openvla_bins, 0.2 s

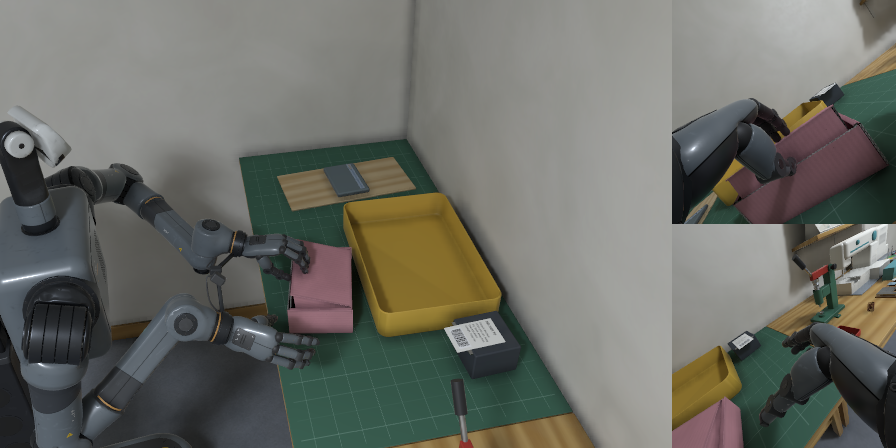R -91 221 1355, 59 7 80, 72 41 -56, 96, tips 16 -11 122, 29 105 124, 6 105 125, -18 105 121. L -102 116 1612, 61 65 45, -79 48 38, 36, tips 16 -24 122, 26 -76 125, 6 -76 125, -15 -74 121. Base. Camera 1912, 0 -80 -59

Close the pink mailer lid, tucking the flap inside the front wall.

128 128 128 128 128 128 255 128 128 128 128 128 128 128 128 128 128 128 128 125 136 134 128 125 133 151 128 133 128 129 125 128 128 124 128 128 124 128 128 128 128
